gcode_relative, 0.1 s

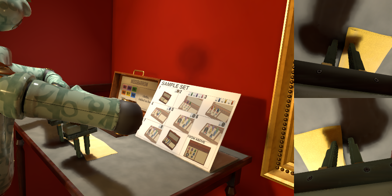R 380 -66 821, 11 1 -99, -99 -9 -11, 24. L 370 117 821, 12 0 -99, 99 9 12, 24. Base. Camera 86 -869 1200, 57 80 -19, 82 -57 5

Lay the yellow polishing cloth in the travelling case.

T1 G91 G1 X-6.8 Y-0.7 Z0.3 A-0.1 B1.5 C0.0 S23.7
T2 G91 G1 X-6.8 Y-0.3 Z0.3 A0.1 B1.5 C0.0 S23.7
